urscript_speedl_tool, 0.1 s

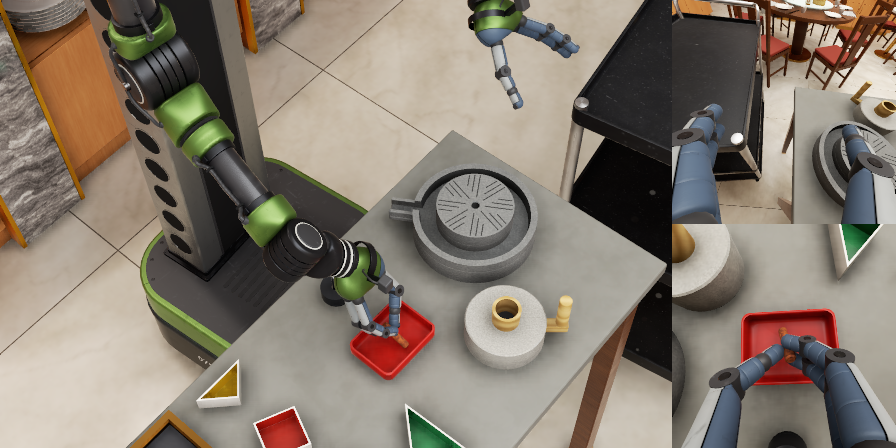R -15 1581 872, 40 85 -35, -65 0 -76, 0, tips 0 -8 145, 12 6 145, -12 9 147. L 251 1413 1242, 64 52 -57, -65 -3 -76, 126, tips 0 75 145, 12 -74 147, -12 -74 147. Base. Camera 1624, -5 83 56, 100 6 0

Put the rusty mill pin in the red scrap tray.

speedl(in_tool([0.000, 0.000, 0.000, 0.00, 0.00, 0.00]), a=5) # right
rq_move(253) # right
set_thumb([0.000, -0.043, 0.010]) # right
set_index([0.000, 0.038, 0.004]) # right
set_middle([0.000, 0.047, 0.008]) # right
speedl(in_tool([0.000, 0.000, 0.000, 0.00, 0.00, 0.00]), a=5) # left
rq_move(0) # left
set_thumb([0.000, 0.000, 0.000]) # left
set_index([0.000, 0.000, 0.000]) # left
set_middle([0.000, 0.000, 0.000]) # left
set_base([0.000, 0.000, 0.00])
